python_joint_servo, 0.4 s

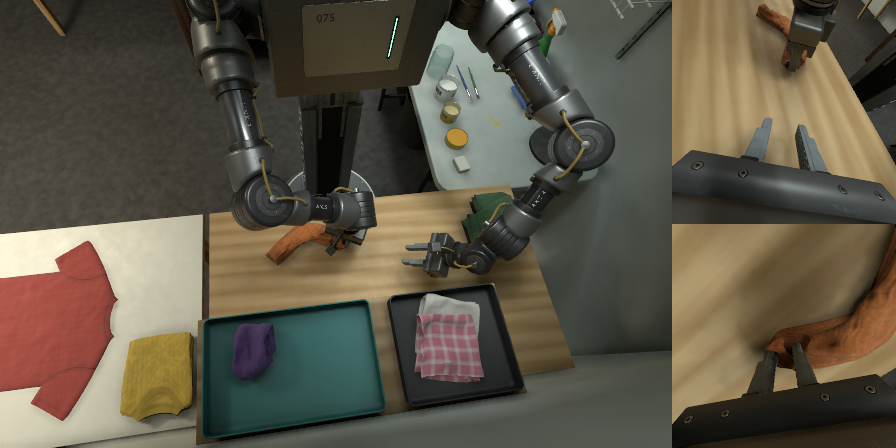R joints 70 -1 -118 89 -66 -18 29, 382 -39 815, -3 -6 -100, -47 -88 7, 24. L joints 78 27 -126 79 -26 36 -147, 476 133 883, -32 -61 -72, -88 47 0, 33. Torso joints 864. Base. Camera 734 -165 1831, -37 11 -92, 16 99 5
right.servo_j([1.225, -0.011, -2.053, 1.558, -1.148, -0.308, 0.510])
right.gripper.move(0.024)
left.servo_j([1.369, 0.475, -2.192, 1.371, -0.457, 0.631, -2.571])
left.gripper.move(0.033)
torso.move(0.864)
base.move(0.000, 0.000, 0.000)

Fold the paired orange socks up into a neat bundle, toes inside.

right.servo_j([1.222, -0.002, -2.057, 1.567, -1.148, -0.313, 0.511])
right.gripper.move(0.016)
left.servo_j([1.369, 0.474, -2.192, 1.370, -0.457, 0.632, -2.570])
left.gripper.move(0.034)
